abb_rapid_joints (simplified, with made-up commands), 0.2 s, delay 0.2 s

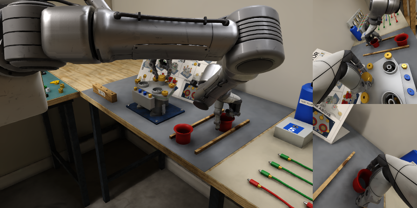R joints 76 57 -110 101 28 -43 101, 697 -237 32, 0 0 -100, 100 0 0, 55, tips 11 2 134, 16 99 136, 6 47 80, -11 43 71. L joints 103 48 -126 107 48 -9 60, 647 57 144, 1 -1 -100, -54 84 -1, 14, tips 15 -30 134, 16 -72 135, 7 -49 67, -11 -46 60. Torso joints 756. Base. Camera -51 -726 537, 58 68 -45, 76 -65 -2
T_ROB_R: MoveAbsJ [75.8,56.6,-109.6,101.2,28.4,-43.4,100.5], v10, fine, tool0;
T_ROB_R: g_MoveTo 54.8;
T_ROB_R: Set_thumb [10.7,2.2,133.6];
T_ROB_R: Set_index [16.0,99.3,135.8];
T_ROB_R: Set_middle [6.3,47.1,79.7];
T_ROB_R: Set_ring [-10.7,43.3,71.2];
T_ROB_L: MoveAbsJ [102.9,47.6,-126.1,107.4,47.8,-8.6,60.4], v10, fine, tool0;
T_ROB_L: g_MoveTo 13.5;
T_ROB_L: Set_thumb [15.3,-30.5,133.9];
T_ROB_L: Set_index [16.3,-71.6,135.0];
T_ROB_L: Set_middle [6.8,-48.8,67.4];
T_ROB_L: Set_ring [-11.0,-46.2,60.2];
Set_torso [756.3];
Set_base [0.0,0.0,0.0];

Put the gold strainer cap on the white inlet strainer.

T_ROB_R: MoveAbsJ [75.8,56.5,-109.6,101.1,28.5,-43.3,100.5], v10, fine, tool0;
T_ROB_R: g_MoveTo 54.7;
T_ROB_R: Set_thumb [10.3,2.3,133.5];
T_ROB_R: Set_index [16.1,99.5,135.8];
T_ROB_R: Set_middle [6.3,46.8,79.2];
T_ROB_R: Set_ring [-10.7,43.1,71.1];
T_ROB_L: MoveAbsJ [103.3,47.2,-126.9,106.9,48.3,-7.5,59.9], v20, fine, tool0;
T_ROB_L: g_MoveTo 14.7;
T_ROB_L: Set_thumb [15.2,-29.3,133.9];
T_ROB_L: Set_index [16.5,-72.6,135.0];
T_ROB_L: Set_middle [6.9,-48.3,67.1];
T_ROB_L: Set_ring [-11.0,-46.0,59.9];
Set_base [0.2,-0.1,0.0];
